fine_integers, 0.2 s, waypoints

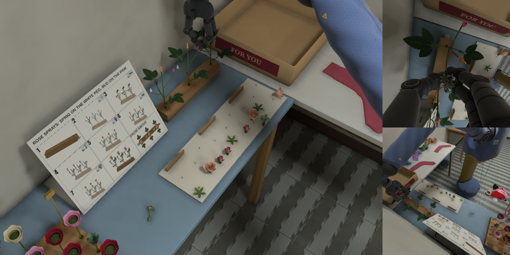R 285 -1151 194, -3 15 -99, -69 71 13, 0, tips 0 -11 176, 15 9 178, -15 5 177. Base. Camera 730 -60 1183, -22 -58 -78, -94 35 0
28532,-115094,19421,-11515,28832,2433,0,0,-1077,17619,1517,899,17803,-1517,461,17742,0,0,0

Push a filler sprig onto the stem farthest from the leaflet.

28564,-115105,19289,-11521,28825,2431,6,0,-758,17471,1517,606,17696,-1517,235,17612,1,1,2
